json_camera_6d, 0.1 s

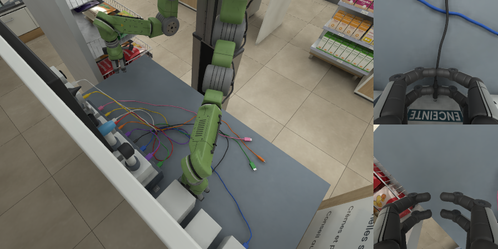R -345 -295 1054, -1 52 86, 21 84 -51, 15, tips 19 -16 130, 18 16 130, -18 16 131, -18 -16 131. L 27 251 792, 0 52 86, 74 57 -34, 0, tips 19 6 130, 18 -6 130, -18 -10 129, -18 10 129. Base. Camera 821, 1 -52 -85
{"right": {"position": [-0.345, -0.295, 1.054], "rotation": [0.979, -0.172, 0.113, 0.206, 0.838, -0.505], "gripper": 0.015, "thumb": [0.019, -0.016, 0.130], "index": [0.018, 0.016, 0.130], "middle": [-0.018, 0.016, 0.131], "ring": [-0.018, -0.016, 0.131]}, "left": {"position": [0.027, 0.251, 0.792], "rotation": [0.668, -0.635, 0.387, 0.744, 0.574, -0.342], "gripper": 0.000, "thumb": [0.019, 0.006, 0.130], "index": [0.018, -0.006, 0.130], "middle": [-0.018, -0.010, 0.129], "ring": [-0.018, 0.010, 0.129]}, "base": [0.000, 0.000, 0.000]}

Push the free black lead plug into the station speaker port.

{"right": {"position": [-0.345, -0.295, 1.055], "rotation": [0.979, -0.172, 0.112, 0.206, 0.838, -0.506], "gripper": 0.015, "thumb": [0.019, -0.016, 0.130], "index": [0.018, 0.015, 0.130], "middle": [-0.018, 0.016, 0.131], "ring": [-0.018, -0.016, 0.131]}, "left": {"position": [0.019, 0.257, 0.786], "rotation": [0.669, -0.634, 0.388, 0.743, 0.574, -0.343], "gripper": 0.000, "thumb": [0.019, -0.013, 0.115], "index": [0.018, 0.022, 0.106], "middle": [-0.018, 0.017, 0.109], "ring": [-0.018, -0.016, 0.109]}, "base": [0.000, 0.000, 0.000]}
